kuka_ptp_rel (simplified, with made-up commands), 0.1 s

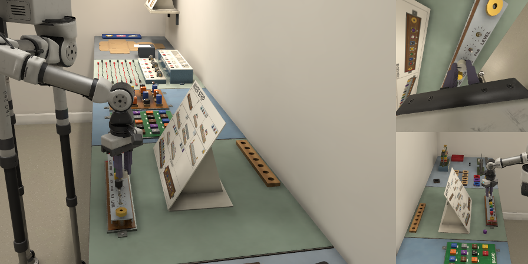R joints 89 102 -104 114 -84 73 45, 611 -253 99, 0 1 -100, -38 -92 0, 20. Torso joints 679. Base. Camera 1119 -1194 670, -27 88 -39, 95 31 4

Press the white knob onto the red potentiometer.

PTP_REL {A1 0.34, A2 -0.21, A3 -0.48, A4 -1.34, A5 -0.16, A6 -0.61, A7 4.01}
GRIP(0.0)
